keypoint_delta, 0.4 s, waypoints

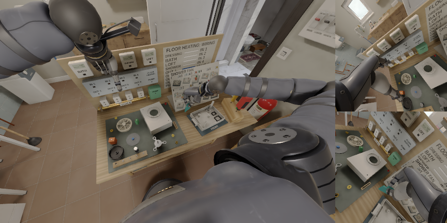R 117 482 421, -1 100 0, -68 0 73, 0, tips 15 38 124, 16 57 125, 7 45 62, -10 43 56, -22 41 51. L -192 254 348, 0 100 0, 45 0 -89, 96, tips 15 12 123, 21 -106 124, 4 -106 125, -13 -107 122, -28 -104 102. Base. Head -27 53. Camera 714, 0 79 61, 100 0 0

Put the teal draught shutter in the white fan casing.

R522525506494501496509501505t501514495i502486495m500500500r500499500l500500501 L500500500
